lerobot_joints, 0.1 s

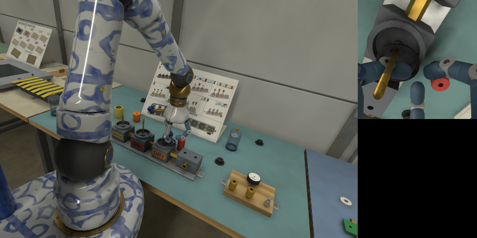R joints -25 14 -33 125 12 44 -16, 411 -31 76, 0 0 -100, 100 -1 0, 17, tips 0 -17 132, 14 9 133, -15 9 132. Torso joints 508. Base. Camera -152 -301 510, 80 36 -48, 47 -87 13
{"j1.pos": -24.8, "j2.pos": 14.1, "j3.pos": -33.3, "j4.pos": 125.2, "j5.pos": 11.6, "j6.pos": 43.6, "j7.pos": -15.9, "grip.pos": 12, "thumb_x.pos": 0.0, "thumb_y.pos": -16.7, "thumb_z.pos": 132.3, "index_x.pos": 14.2, "index_y.pos": 8.6, "index_z.pos": 132.6, "middle_x.pos": -14.5, "middle_y.pos": 8.5, "middle_z.pos": 132.3, "t1.pos": 507.8, "forward.pos": 0.0, "left.pos": 0.0, "turn_left.pos": 0.0}

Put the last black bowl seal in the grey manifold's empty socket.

{"j1.pos": -24.8, "j2.pos": 13.1, "j3.pos": -33.7, "j4.pos": 124.9, "j5.pos": 10.7, "j6.pos": 44.7, "j7.pos": -15.6, "grip.pos": 12, "thumb_x.pos": 0.0, "thumb_y.pos": -16.7, "thumb_z.pos": 132.3, "index_x.pos": 14.5, "index_y.pos": 8.7, "index_z.pos": 132.8, "middle_x.pos": -14.7, "middle_y.pos": 8.5, "middle_z.pos": 132.2, "t1.pos": 507.8, "forward.pos": 0.0, "left.pos": -0.2, "turn_left.pos": 0.0}
